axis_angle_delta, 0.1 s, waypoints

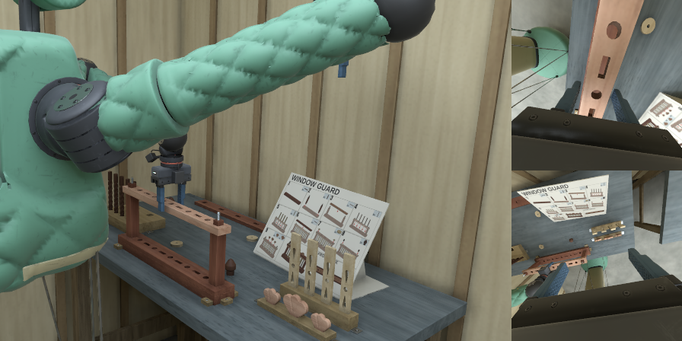R 707 -218 623, 0 0 -100, 0 -100 0, 110. L 504 162 205, 0 0 -100, 100 0 0, 57. Base. Camera -320 -1099 666, 66 72 -22, 74 -67 5

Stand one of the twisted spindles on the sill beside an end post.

right position: 0.0 0.0 0.0; rotation: 0.23 -0.97 -0.03 0.1
left position: 0.2 0.9 3.4; rotation: -0.15 -0.60 -0.79 0.2
base: 0.0 0.0 0.0
